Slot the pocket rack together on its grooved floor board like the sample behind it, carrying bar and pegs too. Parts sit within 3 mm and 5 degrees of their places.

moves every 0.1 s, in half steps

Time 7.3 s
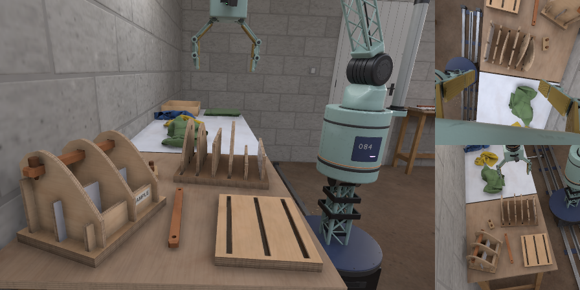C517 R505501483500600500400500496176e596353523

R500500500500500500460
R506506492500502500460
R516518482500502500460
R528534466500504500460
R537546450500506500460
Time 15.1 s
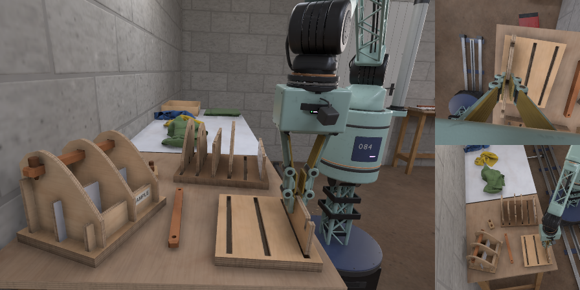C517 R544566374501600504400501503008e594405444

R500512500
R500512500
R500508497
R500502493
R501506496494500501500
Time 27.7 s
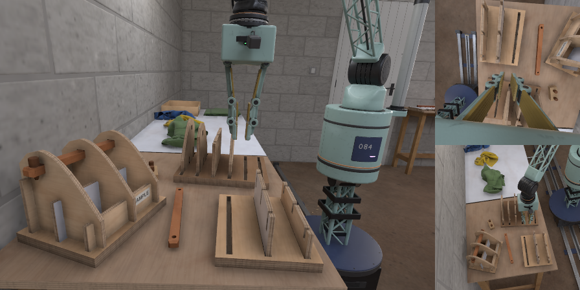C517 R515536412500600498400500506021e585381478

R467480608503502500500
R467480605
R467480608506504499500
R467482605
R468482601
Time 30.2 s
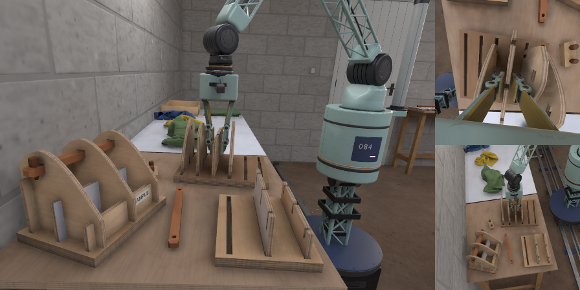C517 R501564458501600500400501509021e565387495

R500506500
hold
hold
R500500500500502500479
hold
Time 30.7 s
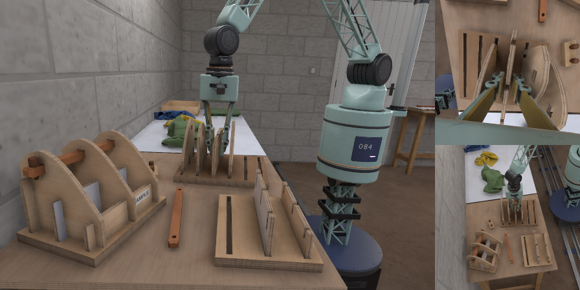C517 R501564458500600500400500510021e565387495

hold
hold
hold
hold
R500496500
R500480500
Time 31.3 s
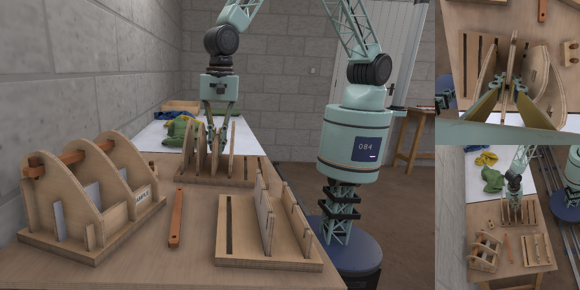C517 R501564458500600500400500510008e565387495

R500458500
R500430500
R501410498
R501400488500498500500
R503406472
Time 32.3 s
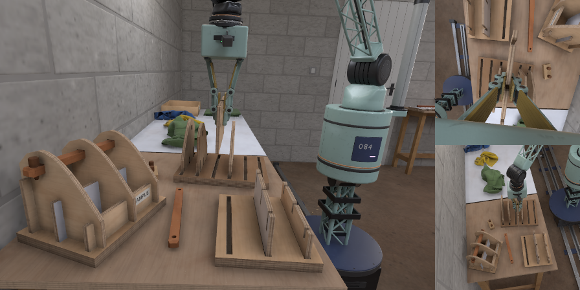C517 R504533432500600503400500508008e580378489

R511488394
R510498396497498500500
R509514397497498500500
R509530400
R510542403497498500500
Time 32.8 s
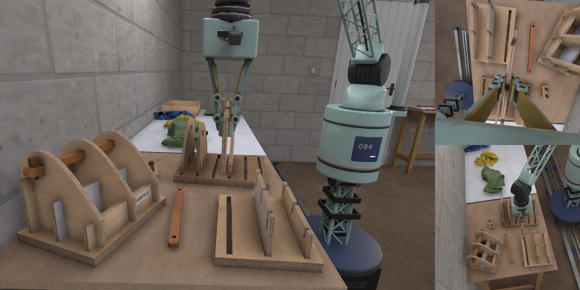C517 R506535405500600504400500506008e580389473

R509548404
R509548404498496503500
R509546407498496503500
R508544412
R506542428
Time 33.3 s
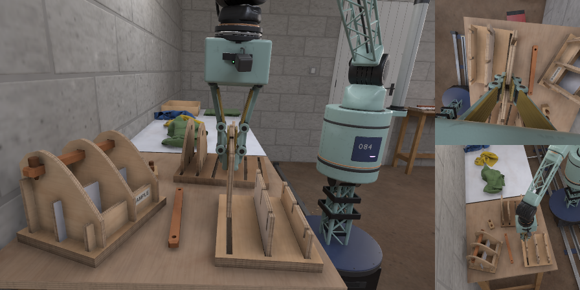C517 R509547380500600505400500504008e579407455

R505536446497498500500
R502530467
R500524483
R501518496
R500514500
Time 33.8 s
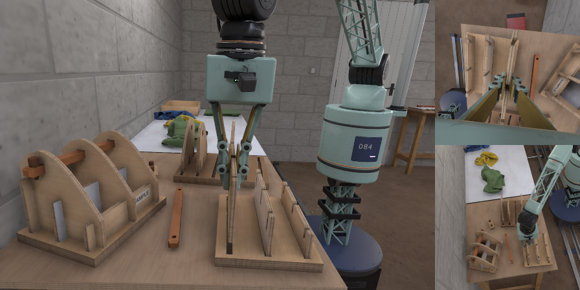C517 R509554374500600504400500503008e578415449

R499510502
R497506500
R500504500
hold
hold
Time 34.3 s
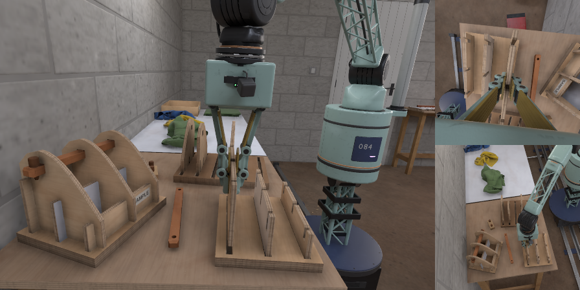C517 R509556374500600504400499503008e578416449

hold
R500506500
R500514500
R500516500
R502512501
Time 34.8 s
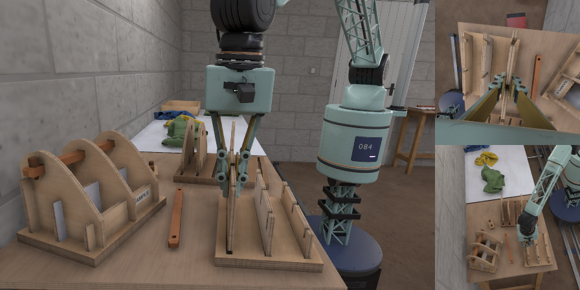C517 R509558374500600504400500503008e577417449

R502512501
R500512500
R500508497
R499504494498500499500
R500506497496500499500
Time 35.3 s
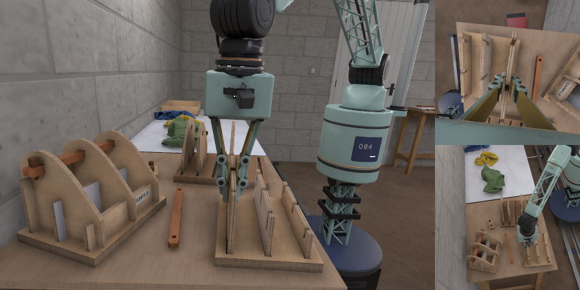C517 R509561373500600503400500503008e577418448

R500512503493500500500
R499514504493500500500
R500514503
hold
hold
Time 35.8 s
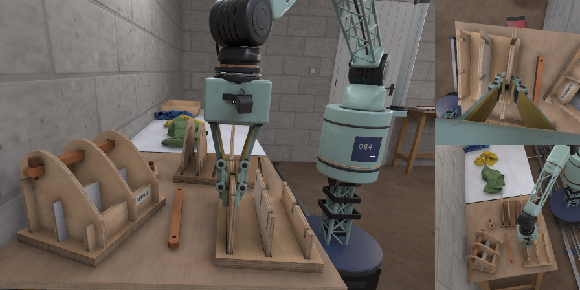C517 R509564374500600500400500503008e576417449

hold
R500502500500500500512
hold
hold
hold
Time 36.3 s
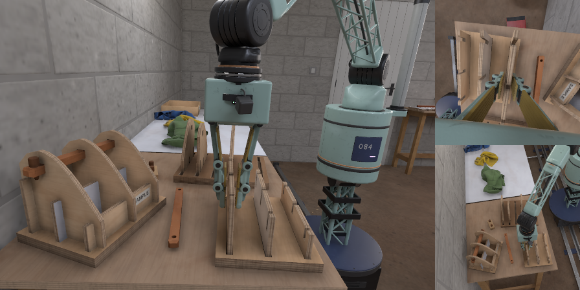C517 R509564374500600500400500503021e576418449

R500496500
R500478500
R500454500
R502424501
R500404503
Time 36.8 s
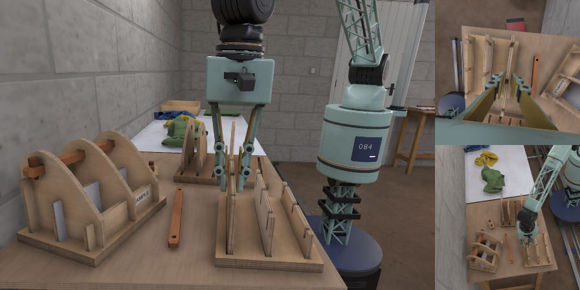C517 R509552374500600499400500503021e578412451

R496396515
R492404531
R482432564501502498500
R475464591
R470484607501502498500
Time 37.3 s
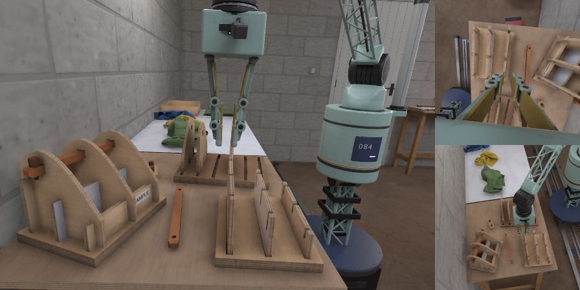C517 R505534389499600499400499504021e580397463

R472488609501504498500
R472488609
R470490607504502498500
R472488609504502498500
R472490609503502500500
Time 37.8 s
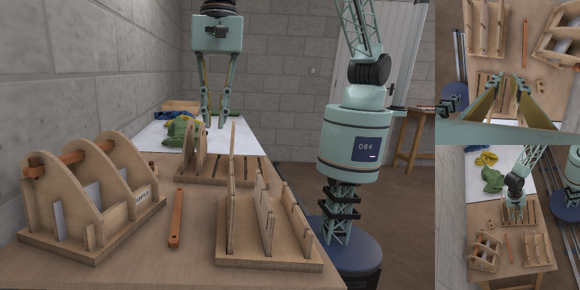C517 R498531419500600498400500506021e577385481

R472490609503502500500
R472490609503504500500
R471490606
R474490603504502501500
R476494587
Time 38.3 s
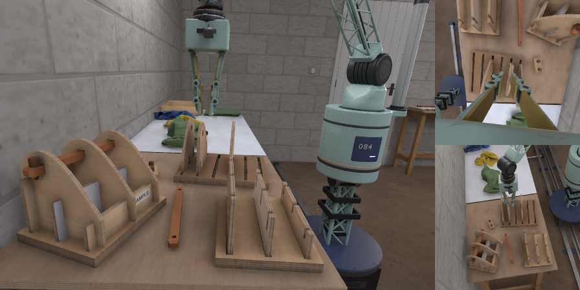C517 R491528447500600498400500508021e575377497

R482500569504502498500
R487510545
R492516524
R497516508503500502500
R499512502
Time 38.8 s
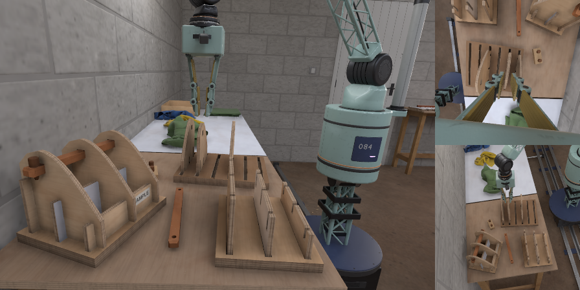C517 R488531456500600499400500509021e572377503

R501506498
R501504498
hold
hold
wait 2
R500524500
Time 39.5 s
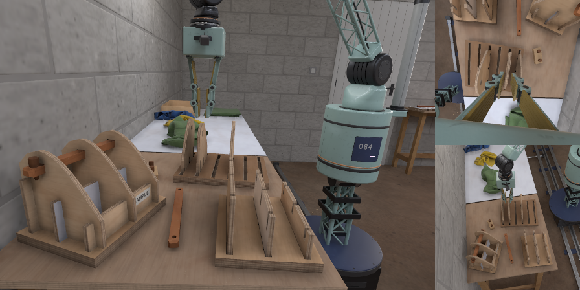C517 R488532456500600500400500509021e572377502

R500550500
R498578499
R501584498
R503572500500500500500
R500548500
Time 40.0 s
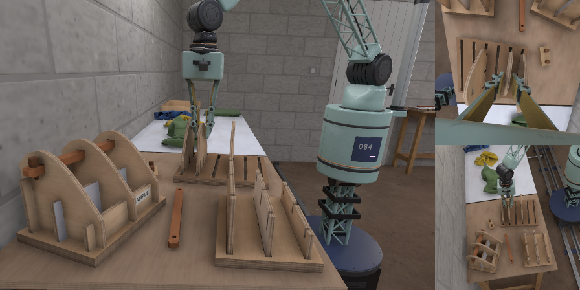C517 R489550455501600500400501509021e565386498

R499520502
R500506500
hold
hold
R500500500500500500479
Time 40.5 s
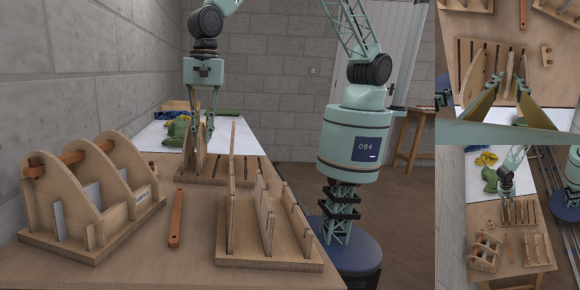C517 R489552455500600500400500509021e564387497

hold
hold
hold
hold
hold
R499496502
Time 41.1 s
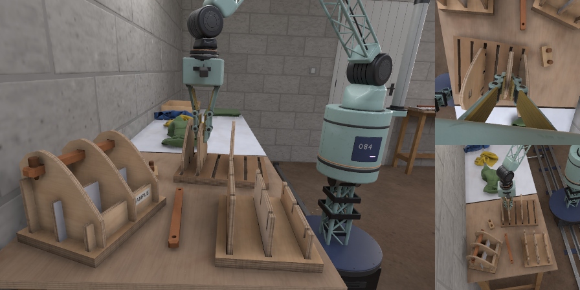C517 R489552455500600500400500509008e564387497

R499480502
R500456497
R503426490500504500500
R507406478500510500500
R515404456500518500500
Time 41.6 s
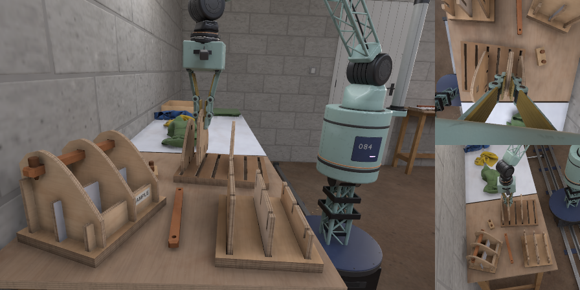C517 R489538453500600499401500513008e570380499

R521414438501524498500
R522422427501528498500
R524424423501532498500
R527428420498534499500
R529438417498534499500
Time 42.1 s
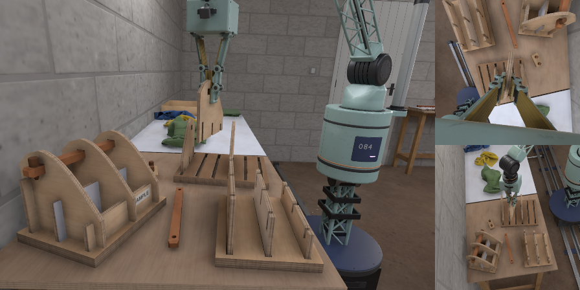C517 R495516434500600501408499539008e580375493

R530460413498534499500
R529484407498536499500
R527500406498538499500
R529504407497538500500
R531504408497538500500
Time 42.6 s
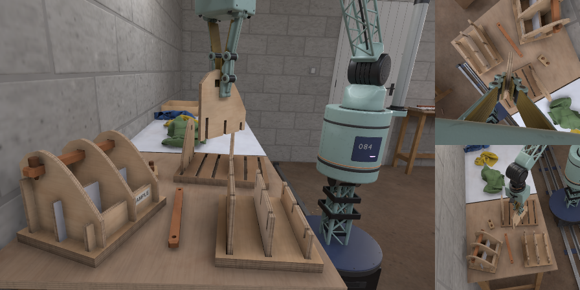C517 R503511410500600501427499568008e584379480

R531502408497536500500
R531502408497536500500
R531504408497538500500
R529502407497538500500
R529504407497538500500
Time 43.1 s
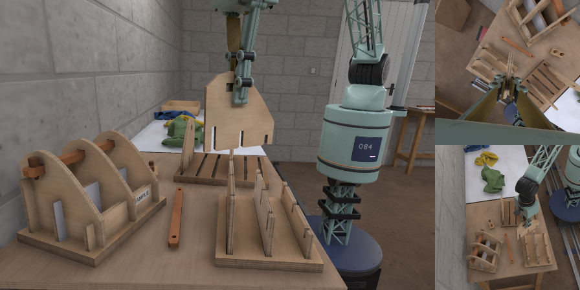C517 R511512385500600501456499590008e587388466

R532502407497538500500
R531504408496536502500
R529504410497536500500
R527502413497534500500
R523506425497530500500
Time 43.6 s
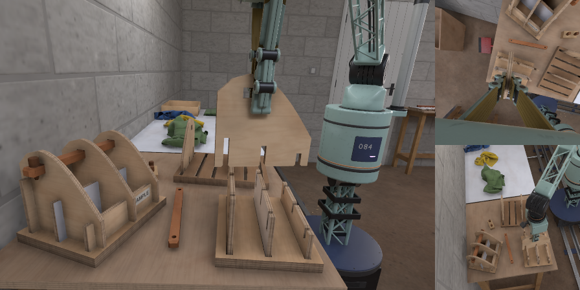C517 R519512360500600501489499599008e590401451

R520510440497524500500
R511514461496516499500
R505518479496508499500
R502516494
R501514498
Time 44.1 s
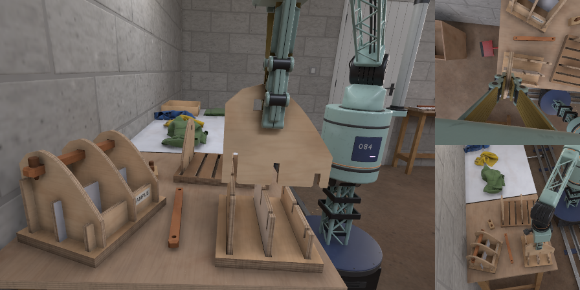C517 R522516351500600500502500600008e590408445

R500510500500500500500
R500506500
hold
hold
R500500500
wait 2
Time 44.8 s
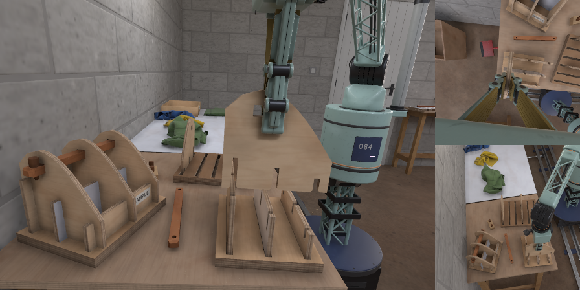C517 R522518351500600500502500600008e590409445

hold
R500506500
R499514502
R499520502
R500524500
R500534500
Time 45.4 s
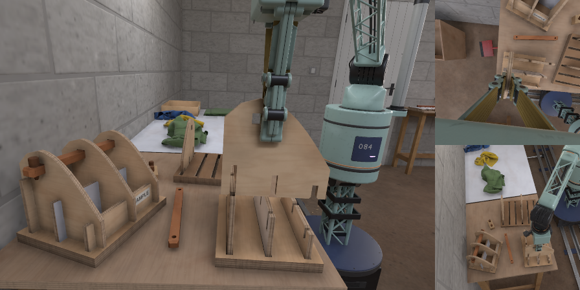C517 R522522351500600500502500600008e589410444

R500546500
R500554500497500500500
R500560500
R500560500
R500562500
